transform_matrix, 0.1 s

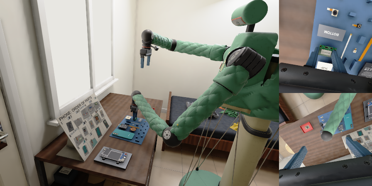R 681 80 504, 0 0 -100, 0 100 0, 110. L 744 74 30, 0 0 -100, -10 99 0, 36. Camera 262 1160 720, 36 -86 -36, -91 -41 6
right matrix: -1.000 0.000 -0.002 0.681 0.000 1.000 -0.002 0.080 0.002 -0.002 -1.000 0.504; gripper: 0.110
left matrix: -0.995 -0.100 0.003 0.744 -0.100 0.995 0.002 0.074 -0.003 0.002 -1.000 0.030; gripper: 0.036

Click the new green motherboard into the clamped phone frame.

right matrix: -1.000 0.000 -0.001 0.681 0.000 1.000 -0.001 0.081 0.001 -0.001 -1.000 0.504
left matrix: -0.995 -0.100 0.003 0.744 -0.100 0.995 0.002 0.074 -0.004 0.002 -1.000 0.030; gripper: 0.011
